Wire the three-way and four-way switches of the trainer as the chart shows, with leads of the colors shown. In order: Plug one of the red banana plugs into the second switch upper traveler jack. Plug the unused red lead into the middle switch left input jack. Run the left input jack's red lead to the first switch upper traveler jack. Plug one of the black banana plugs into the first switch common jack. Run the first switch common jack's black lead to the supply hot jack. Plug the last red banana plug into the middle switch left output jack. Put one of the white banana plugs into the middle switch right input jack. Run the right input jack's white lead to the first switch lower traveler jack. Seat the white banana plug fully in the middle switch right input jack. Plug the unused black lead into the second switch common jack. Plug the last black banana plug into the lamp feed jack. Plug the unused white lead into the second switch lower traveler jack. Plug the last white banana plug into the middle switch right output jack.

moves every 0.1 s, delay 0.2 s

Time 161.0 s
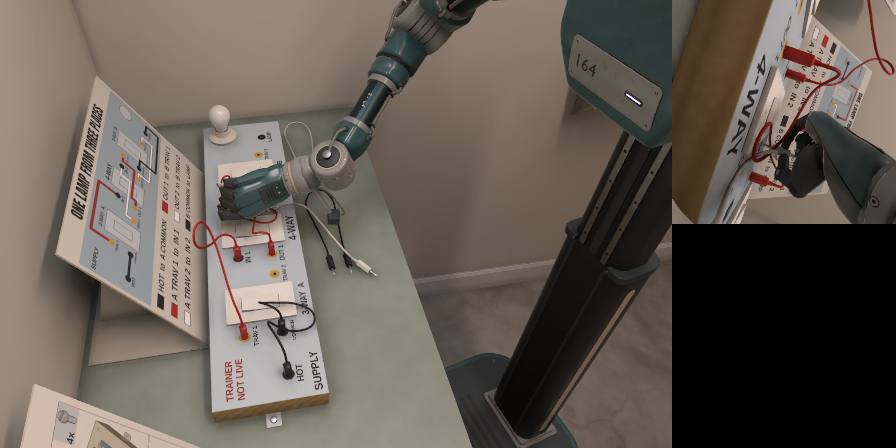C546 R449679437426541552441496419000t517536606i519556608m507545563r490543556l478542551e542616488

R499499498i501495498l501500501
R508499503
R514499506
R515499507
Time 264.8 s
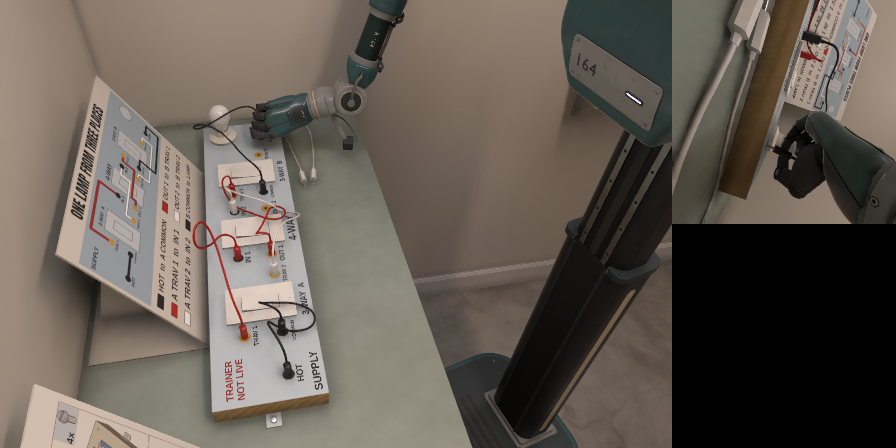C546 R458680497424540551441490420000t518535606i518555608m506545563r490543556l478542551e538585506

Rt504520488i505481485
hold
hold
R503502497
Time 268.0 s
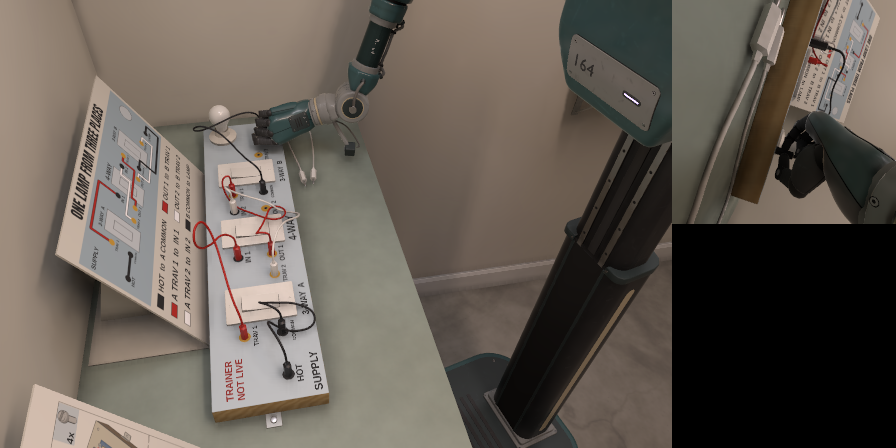C546 R459684496424541551441491420000t517536606i518556609m506545562r490543556l478542551e538587505

Rt501507496i502491495
Rt500503498i501497498
Rt500499500i500501500
Ri499501500
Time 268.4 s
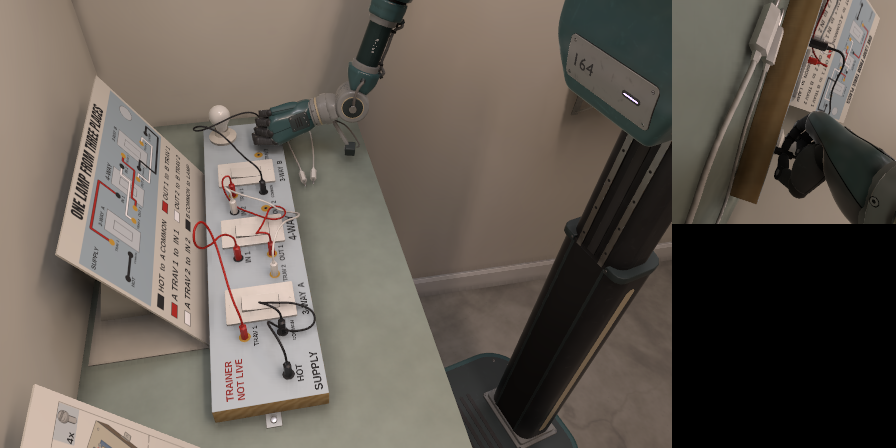C546 R459683496424540551441491420000t517536606i519556609m506545562r490543556l478542551e538587505

Rt500498500i500502500
Rt500497501i500503500
Rt500494500i499507499m500499502r500499501l500499501
Rt500492501i499509499m500499506r500499502l501497503
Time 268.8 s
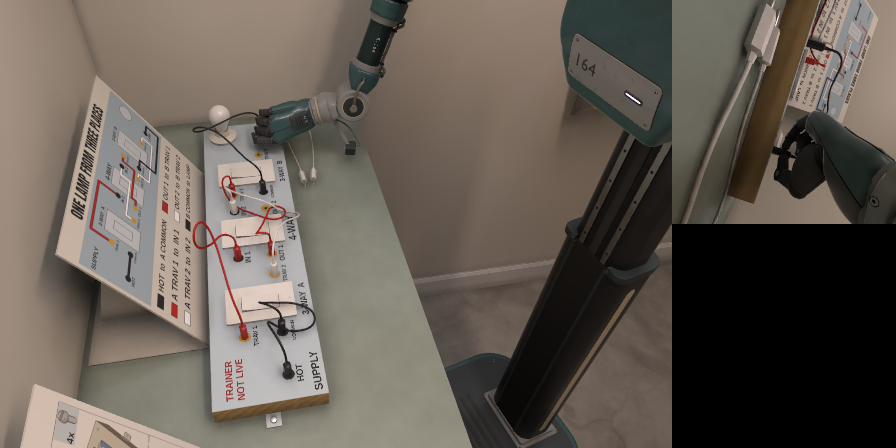C546 R459683496424540551441490420003t517534606i519559609m506545562r490543556l478542551e538587505

Rt500495501i499506499m500498507r500498506l501497505
Rt500498500m500499507r500499504l501499506
R502499498m500500506r500498504l501500505
R504497497r500498503
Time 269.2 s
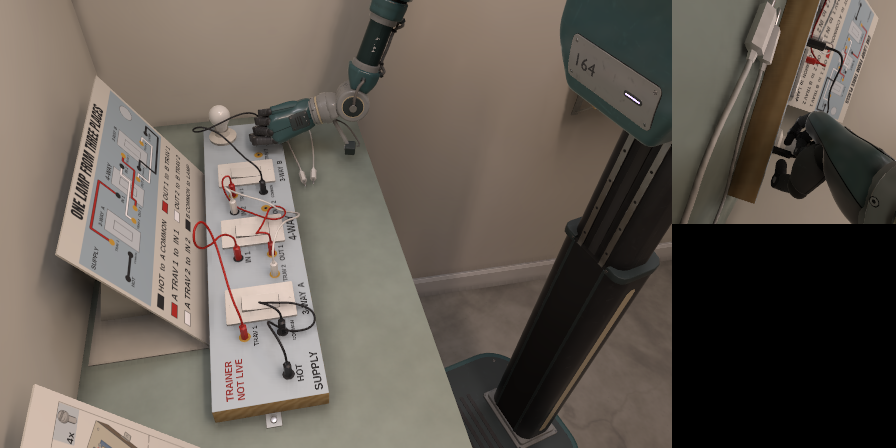C546 R459683496424540551441490420013t517527607i517567608m506543570r490541561l478539555e538587505

R508494495r500499503l500500502
R513492491499500499500
R517490488498500497500m500500501r500500502l500500501
R520488487496499494500r500501502
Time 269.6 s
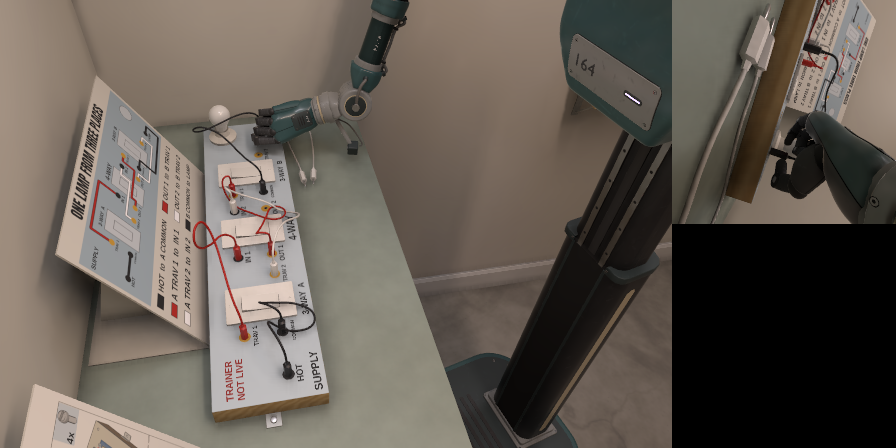C546 R462681494424541551441490420013t517527607i517567608m506543574r490539564l478539559e538585506

R520485487494499491500
R516482489493500490500
R511480492494500491500
R507486495496500494500
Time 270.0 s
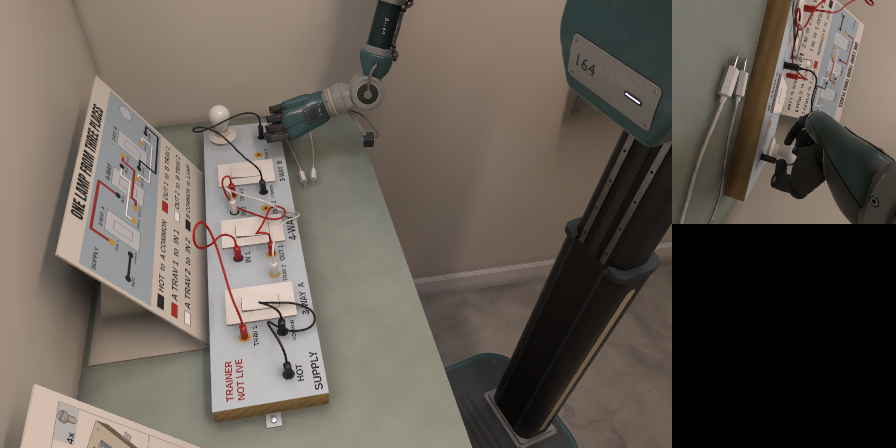C546 R469676489429553547441491420013t517527607i517567608m506543574r490540566l478539559e538573509

hold
hold
R500500500
hold
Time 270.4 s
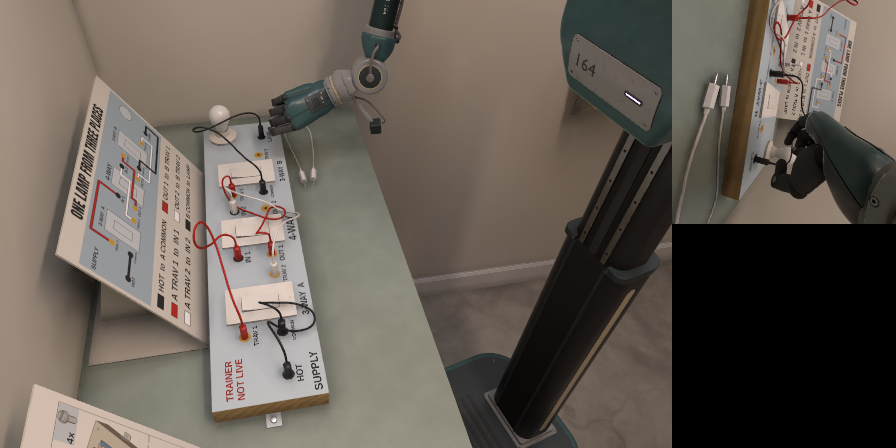C546 R471673487432559544440491420013t517527607i517567608m506543574r490540566l478539559e537567509

hold
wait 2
R506494499499501500500
R513489498497502499500
R523484496490507495500
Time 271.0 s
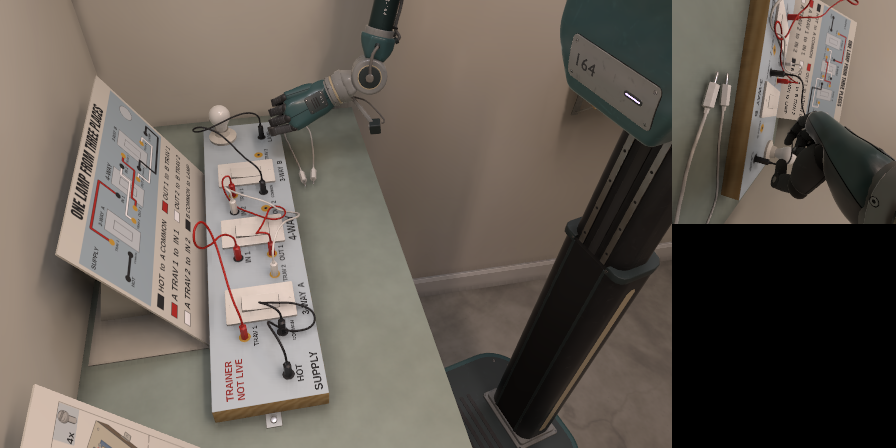C546 R471672487432559544440491421013t517527607i517567608m506543574r490540566l478539559e537567510

R529484494482513492500
R525492493476518489500
R517504494472522487500
R512510495470525487500
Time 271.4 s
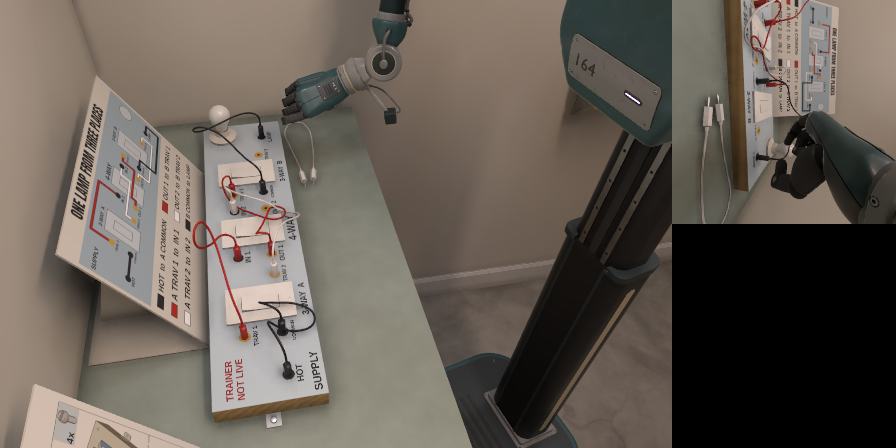C546 R482667485446575538427481435013t517527607i517567608m506543574r490540566l478539559e537557510

R511512494470526488500
R510511494471527488500
R509511494472528489500
R509511494473529490500
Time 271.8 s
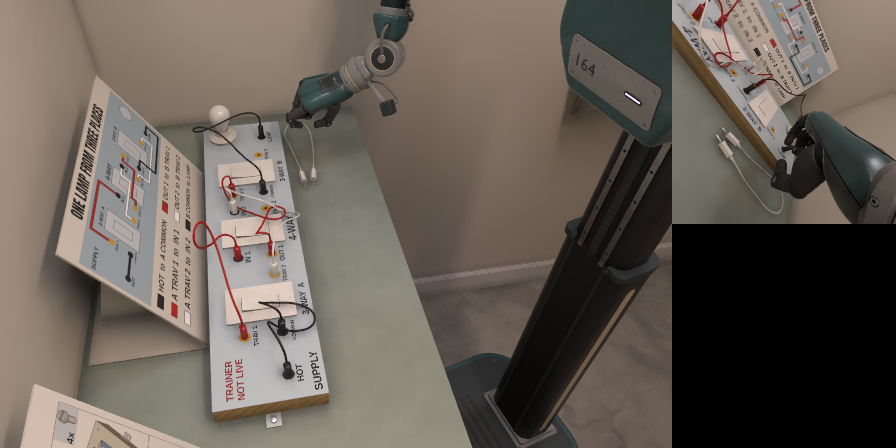C546 R487673482473595515406477476013t517527607i517567608m506543574r490540566l478539559e537556510

R510513494474529490500
R509519495477528491500
R507525496481525492500
R504525497488516495500
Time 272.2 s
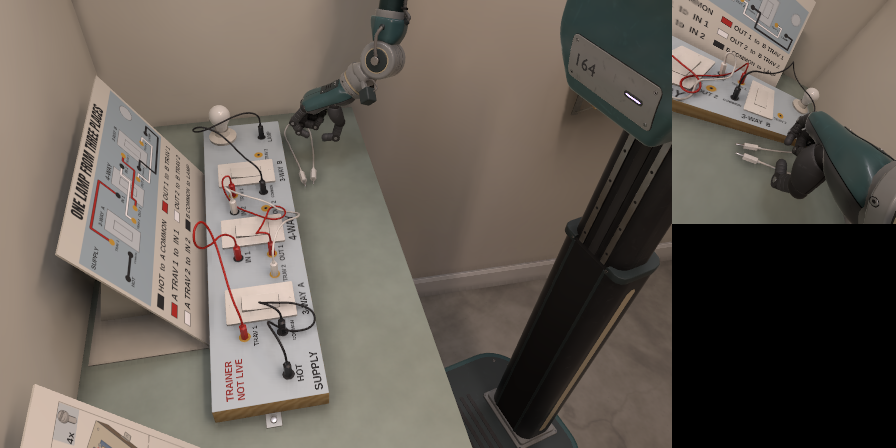C546 R491679479487598486403491523013t517527607i517567608m506543574r490540566l478539559e537559510

R502519498
R501510499
hold
R501499499500500500500
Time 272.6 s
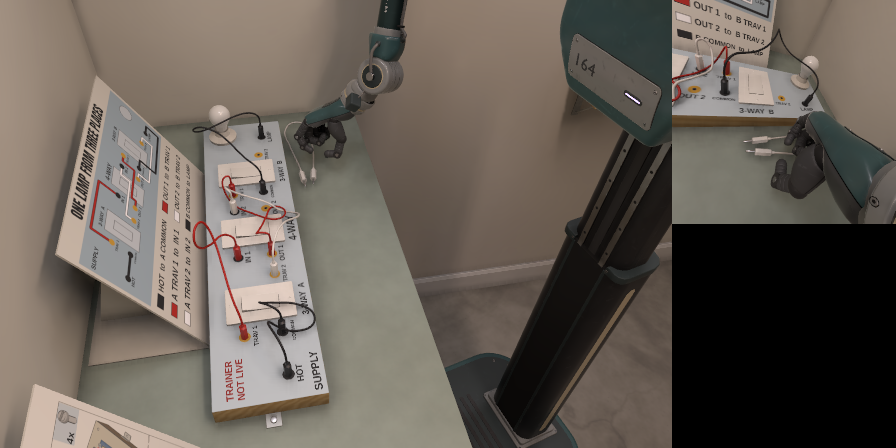C546 R492688478489597477407498538013t517527607i517567608m506543574r490540566l478539559e537567510

R501499499
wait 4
R500500500
hold
hold
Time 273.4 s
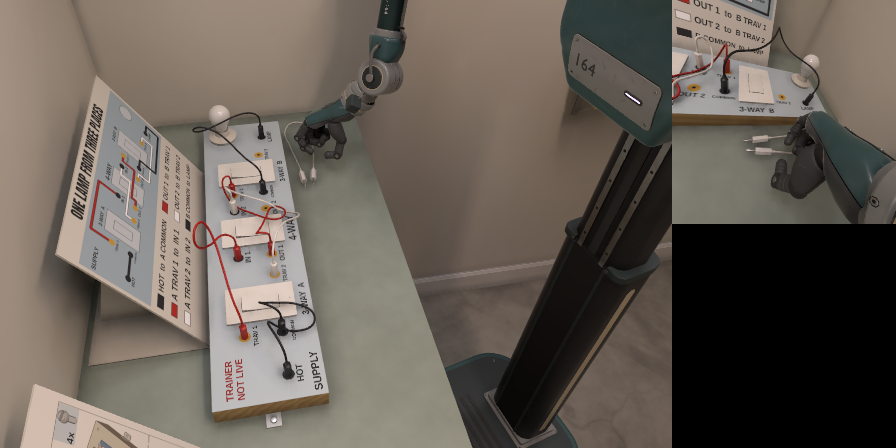C546 R492688478489597477407499538013t517527607i517567608m506543574r490540566l478539559e537567510

hold
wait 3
R498506493500501500500t500501499i500498499
R495513488500502500500t501505498i501495498m500500498r500500499l501500499
R494518487500502500500t500501499i500498499m499500500r499500500l501500500
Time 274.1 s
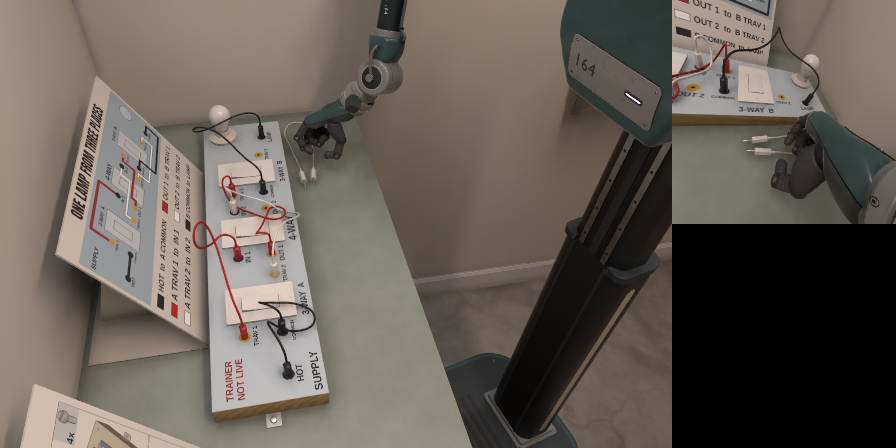C546 R492689478489597477408499538013t517527606i517566608m506543574r490540566l478539559e537568509

R495518489500502500500t501504499i501496499m500500498r500500498l500500499
R497515492t500499501i500500501m500500501r500500501l500500501
R499511496i500501501
R500505498r500500501
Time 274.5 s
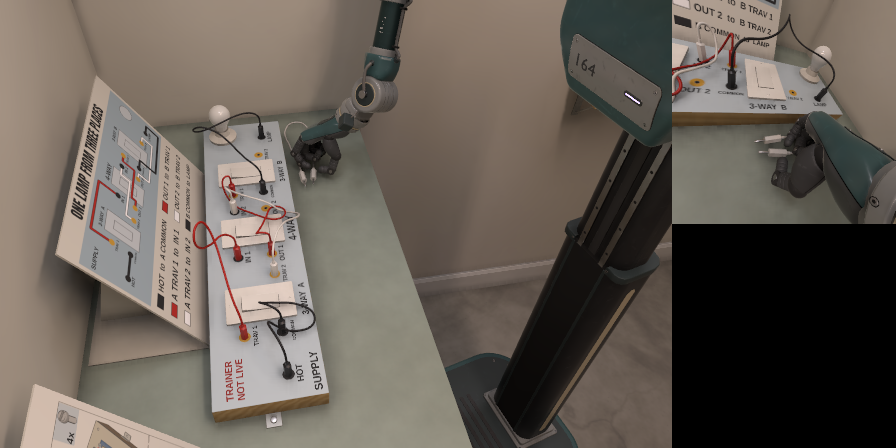C546 R489696474489597477409499541007t518531605i518562607m506543573r490540565l479539559e538578508

R501501499501501500500
Ri499501500
R501501499500500500500i499502500
Rt500499501
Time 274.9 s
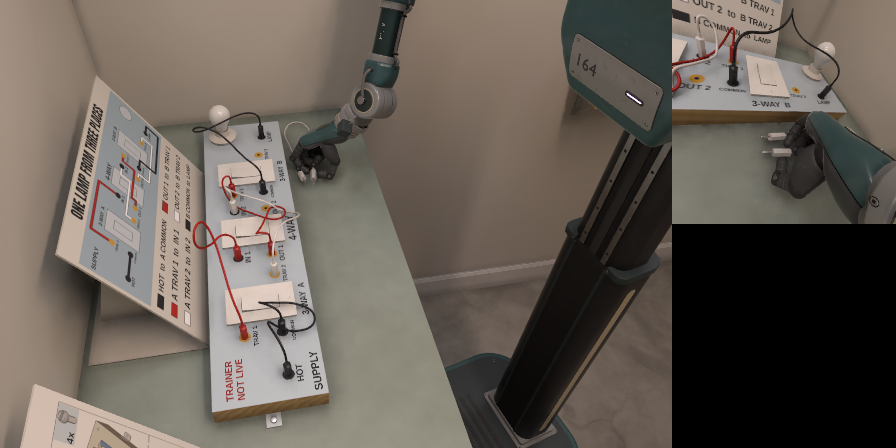C546 R489697473488597478409499541009t518530606i518564607m506543574r490540566l479539560e538579508

Ri499501501
Rt500499502
hold
Rt500503501i500496500
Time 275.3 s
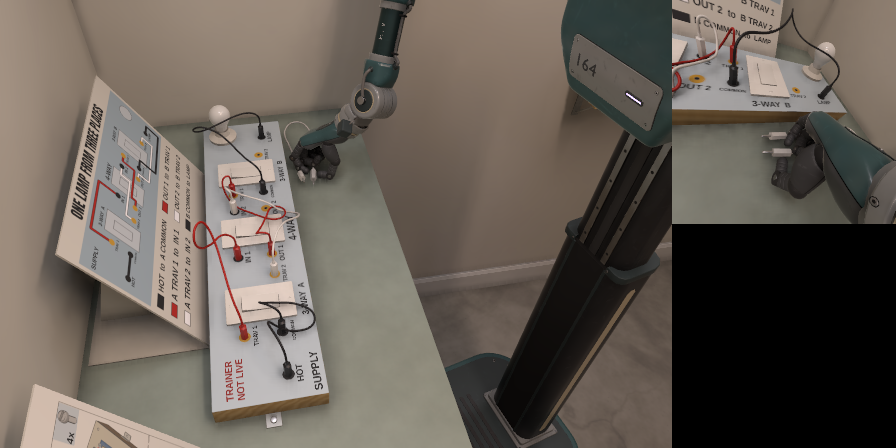C546 R489697473488597477409499541009t517530606i518565608m506543574r490540566l479539560e538579508

Rt500504500i501495500
R501502499t500504500i501495500
Rt500503500i501495500
Ri501495500
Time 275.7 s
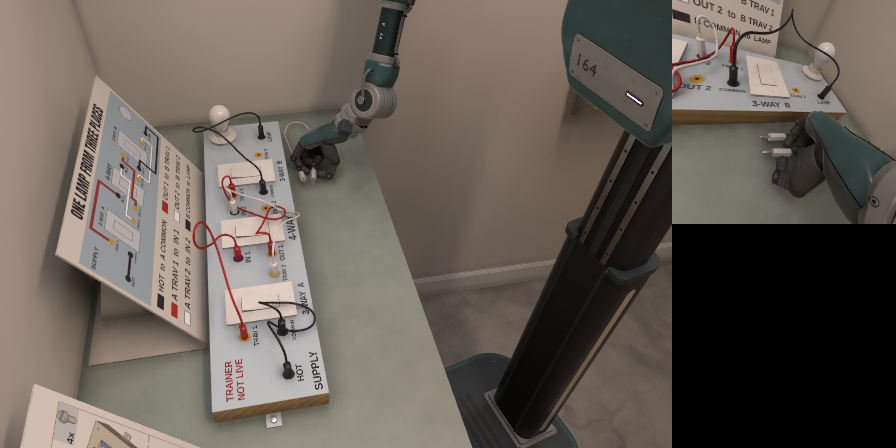C546 R489697474488597478409499541005t518533606i518561608m506543574r490540566l479539560e538579508

Rt500498500i500499499
Rt500503498i500495497m500500499r500500498l500500498
Rt500508497i501492496m500500497r500500497
R502500499t501509497i502491496r500500497l501500497
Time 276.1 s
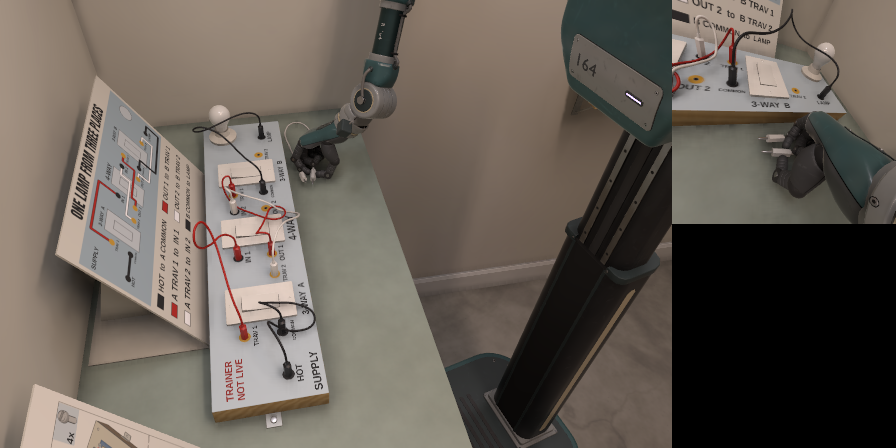C546 R489697474488597478409498541003t518533605i518559607m506543574r490540566l479539559e538579508

R502497499m500500497r500500497
R502494499t500508496i501492496m500500497r500500497l501501498
R501491499t500506497i500494498m500500497r500500497l501500498
R501488499t500503498i500496499m500500497r500500497l500500498
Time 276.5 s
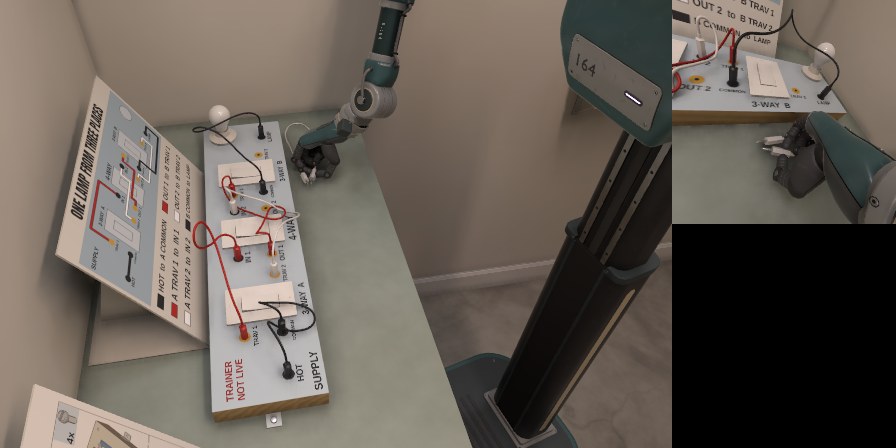C546 R489696473488597477409499541000t518534606i519556607m506543570r490540562l479540556e538578508

R501485499m500500497r500500497l500500498
R501482500m500500497l500500498
R501481499m500500497r500501498l500501498
R501484499
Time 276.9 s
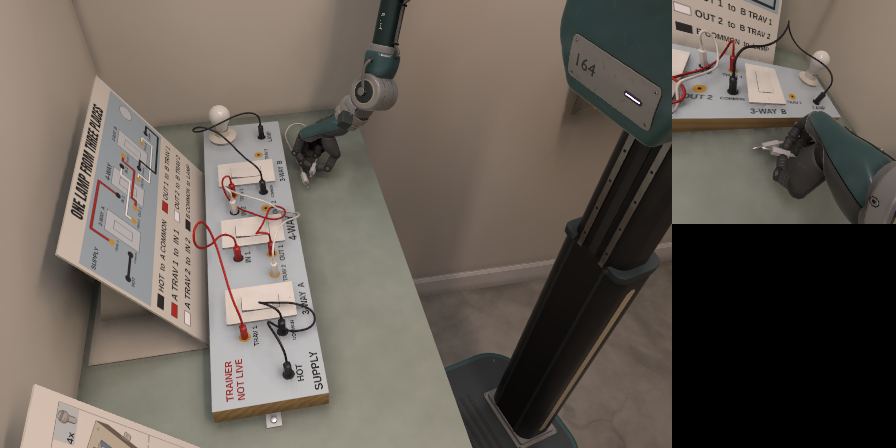C546 R489691473488597478409499541001t518534606i519557608m506543566r490540559l479540554e537572509

Rm500501499l500501499
Rr500501499l500501499
hold
R501499499
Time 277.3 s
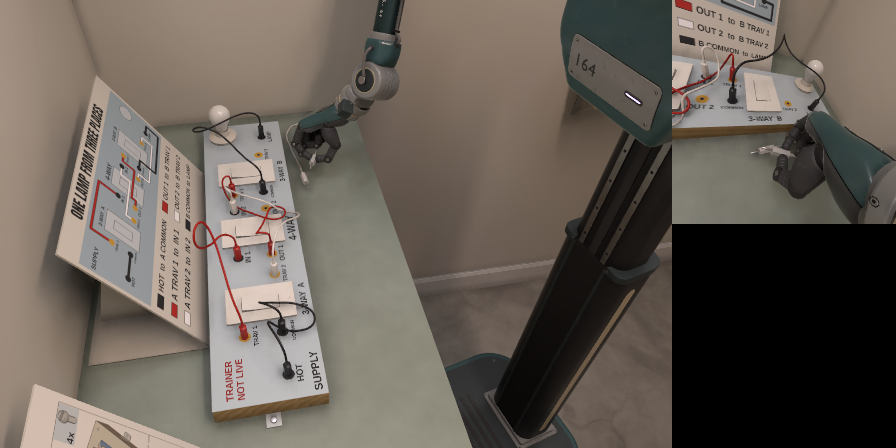C546 R489687473489597477409499541001t518534606i519557608m506544564r490541557l478541552e537569509

R501496499500499500500r499501500
R500490500501497500500
R497482500504492500500
R493472500509483500500
R488466501514475500500
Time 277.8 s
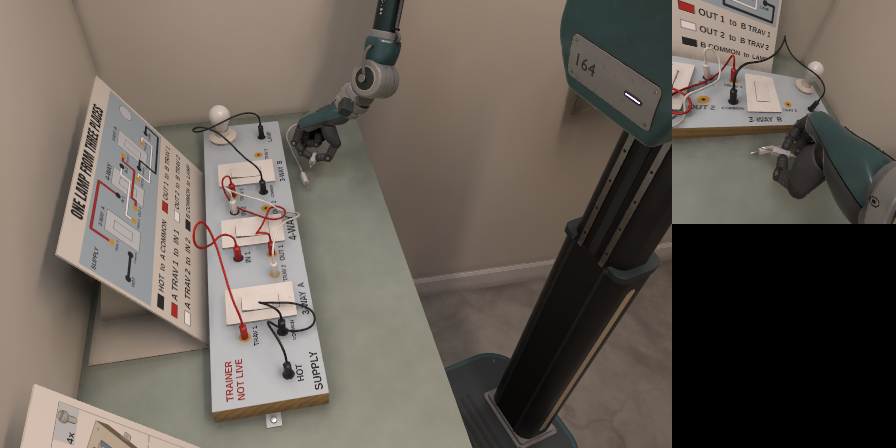C546 R489684474489597478408498538002t518534606i519557608m506544564r490542557l478542552e537565510

R483467503518470501500
R481472503521470503500
R478478504523471505500t500504498
R477484504525472506500t500505498i501495498m500501499r500501499
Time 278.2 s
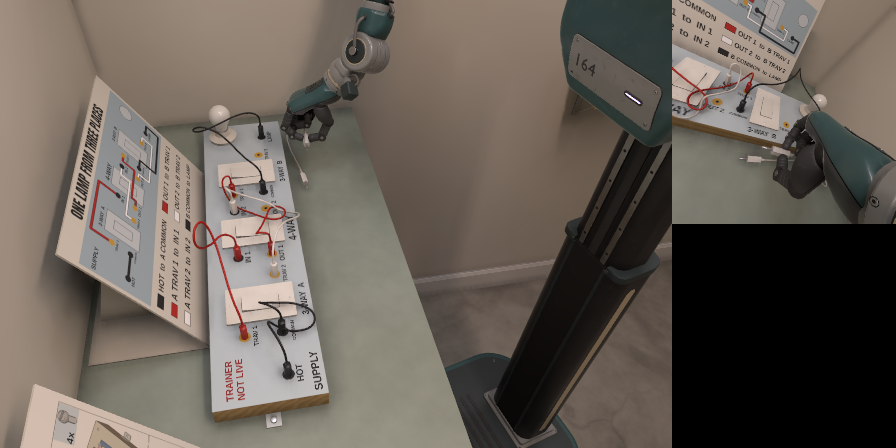C546 R483671475493600497400493501001t518534606i519557608m506544564r490542557l478542552e536552509

R475489504526474508500t500506497i501494497
R473494504527476510500t500507496i501493496
R471499506528477512500t500508496i501492496
R471506506527479514500t501509496i502492495
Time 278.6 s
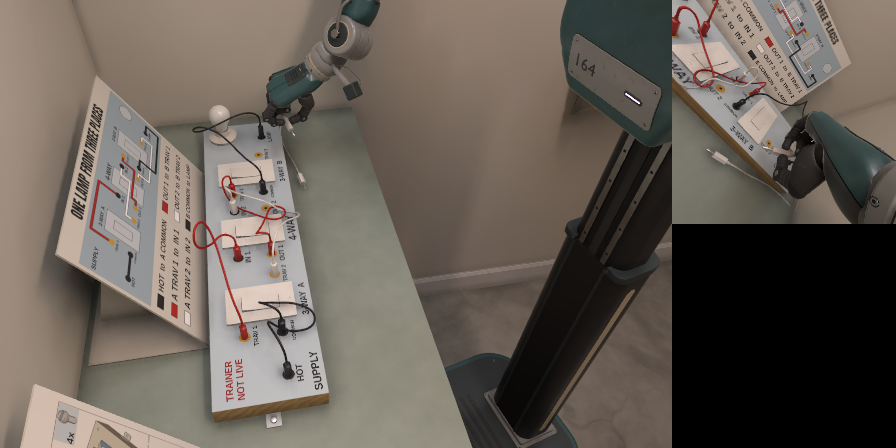C546 R472665478479594528409491460002t518534606i519556608m506545563r490543556l478542551e536553509

R472514506525481515500l500500499
R477520505521485513500t500509496i502491495
R485518503512492508500
R493513501505497503500
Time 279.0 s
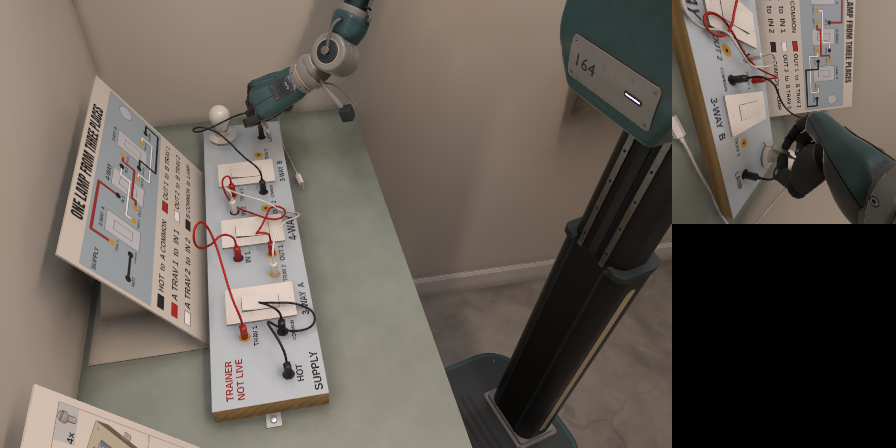C546 R459668482451572550425496434000t519535606i519556608m506545563r490543556l478542551e536569509

Rt500508496
Rt499505498i500494497m500500499
R502499500t499504499i500495498
Ri500495497m500499500l501500501
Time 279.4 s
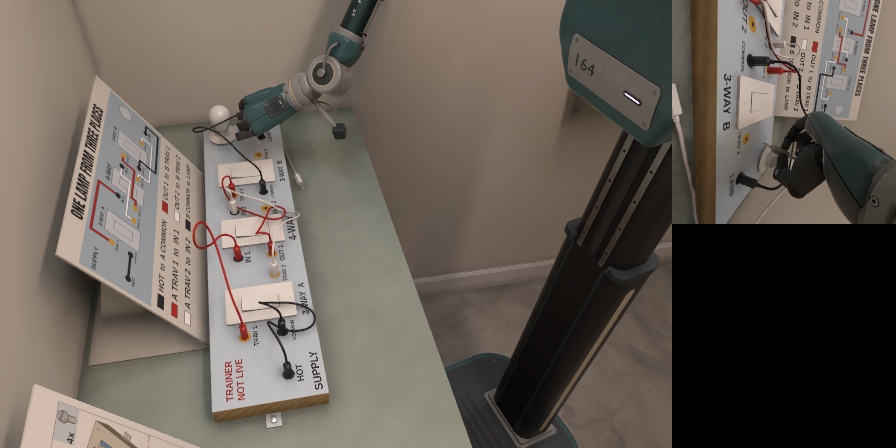C546 R456673483446565553429498430000t518535606i519556608m506545563r490543556l478542551e536574508

Rt500504498m500500501
Rm500500501
hold
hold
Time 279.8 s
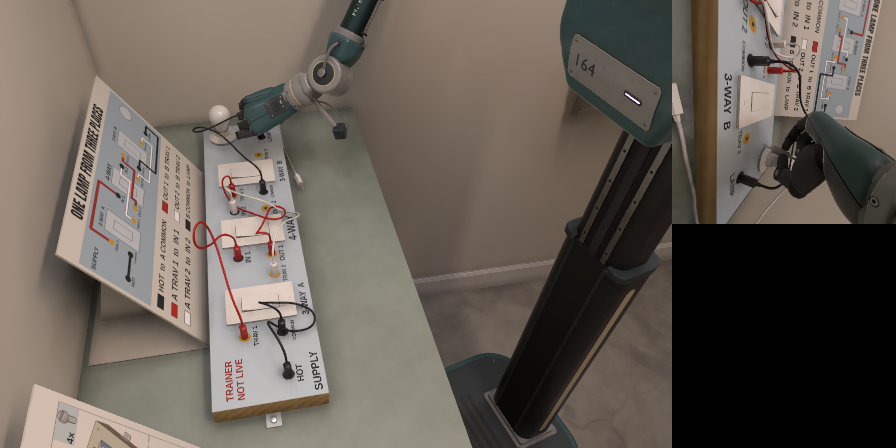C546 R456673483446565553429498430001t518535606i518556608m506545563r490543556l478542551e536574508

hold
R500505499498500501500
R499511500497501502500
R499515500497501501500
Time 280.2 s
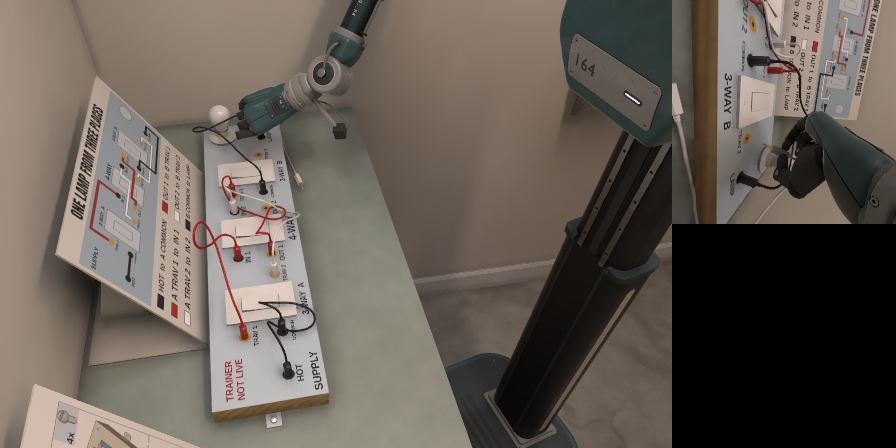C546 R456673483446565553429498430001t518535606i518556608m506545563r490543556l478542551e537574508

R499513500497501501500
R500510500
R501507499
R501503499
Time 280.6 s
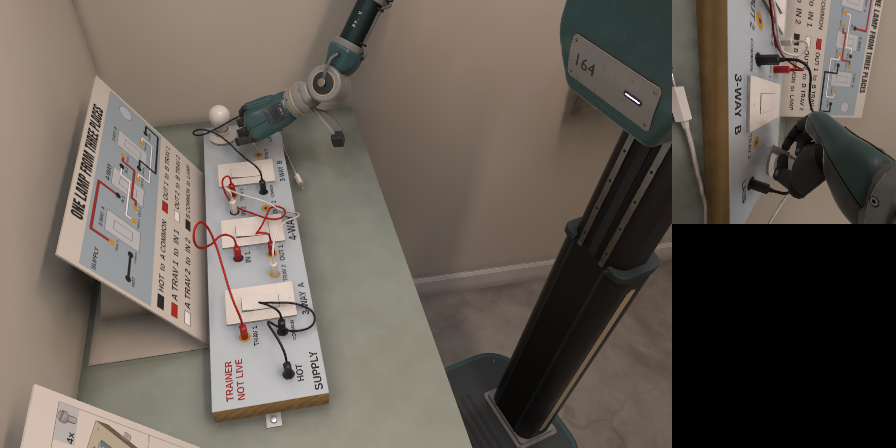C546 R455679484446567551428493431001t518535606i518556608m506545563r490543556l478542551e537580507

hold
hold
hold
hold
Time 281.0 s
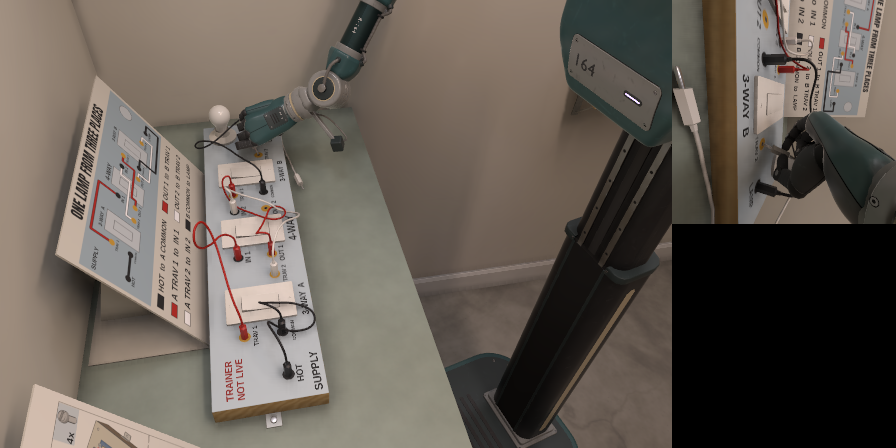C546 R455680484446567551428493431001t518535606i518556608m506545563r490543556l478542551e538582507

R501500499
R501501499
hold
hold
hold
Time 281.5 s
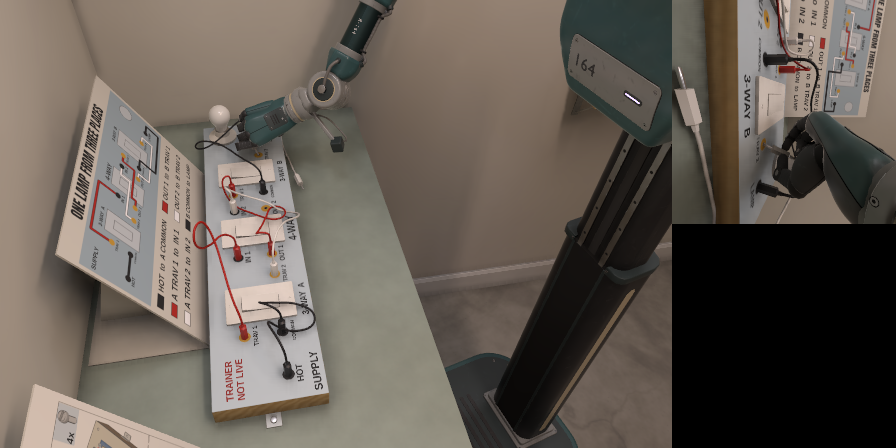C546 R455681484446567551428493431001t518535606i518556608m506545563r490543556l478542551e538582507

hold
hold
R502500499
R502501499
R504501498502500502500
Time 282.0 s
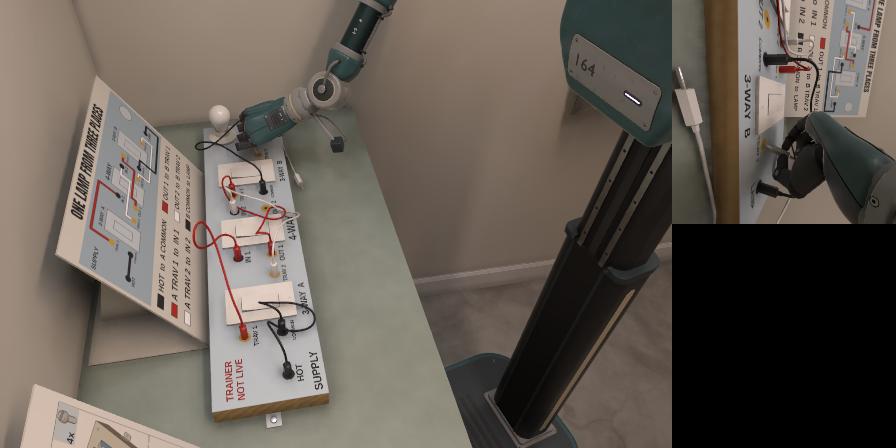C546 R455681484446567551428493431001t518535606i518556608m506545563r490543556l478542551e538582507

R506499496504500504500
R508499493507500508500
R508499492510501511500t501505498i501494496
R509499491512501514500t502506498i502493496
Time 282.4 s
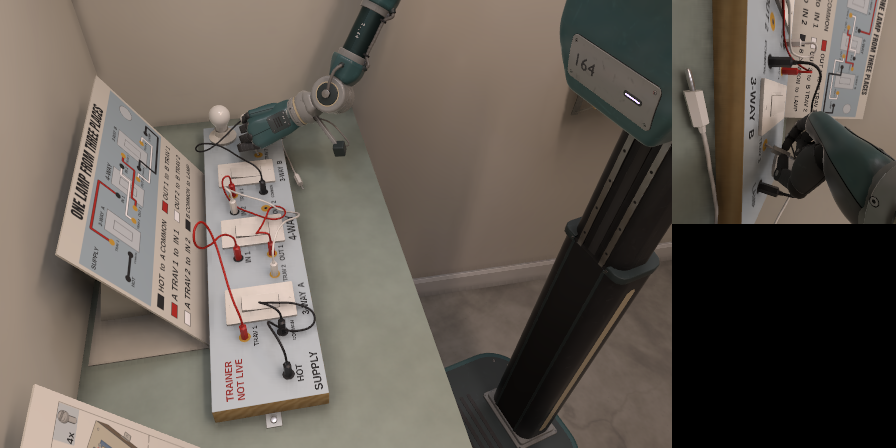C546 R456681483442561554428493431001t517535606i518556608m506545563r490543556l478542551e538585506

R509500492513501514500t502507497i502492495
R506501494508501509500t502508497
Rt502509496i501491494m500500499
R501500500501500501500t502510495i501490494
